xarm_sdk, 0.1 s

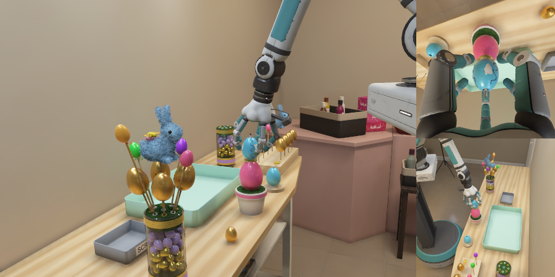R 457 -279 230, 22 -16 -96, 97 3 22, 78, tips 0 -46 147, 44 -15 147, 27 38 147, -28 38 146, -44 -14 147. Base. Camera 462 848 507, 12 -97 -22, -99 -11 -4
arm.set_servo_cartesian([457.2, -278.8, 229.7, 167.0, 9.4, 89.6])
arm.set_gripper_position(419)
arm.move_thumb(0.0, -46.1, 146.8)
arm.move_index(44.3, -14.7, 146.6)
arm.move_middle(27.5, 38.5, 146.8)
arm.move_ring(-27.9, 38.5, 146.3)
arm.move_little(-44.3, -14.5, 146.6)
base.move(0.0, 0.0, 0.0)

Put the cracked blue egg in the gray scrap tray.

arm.set_servo_cartesian([456.9, -278.5, 229.9, 167.0, 9.5, 89.6])
arm.set_gripper_position(371)
arm.move_thumb(0.0, -41.1, 146.8)
arm.move_index(39.3, -12.7, 146.6)
arm.move_middle(24.5, 34.0, 146.8)
arm.move_ring(-24.9, 34.5, 146.3)
arm.move_little(-39.3, -12.5, 146.6)
